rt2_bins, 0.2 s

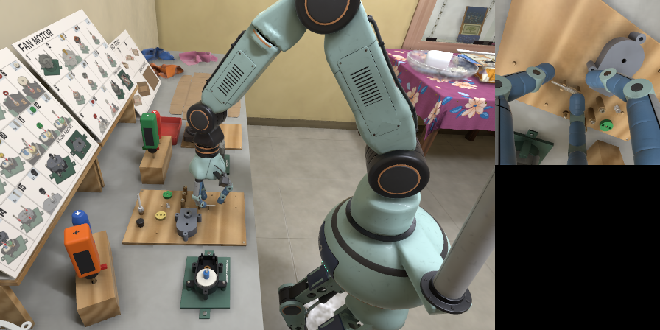R 393 -99 78, 0 8 -100, 100 -1 0, 33, tips 0 -35 146, 16 9 146, -17 9 146. Base. Camera 357 527 671, -9 -80 -60, -100 5 8

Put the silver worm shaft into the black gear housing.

0 130 105 115 131 128 129 196 128 128 128 128 128 128 128 128 128 128 128 128
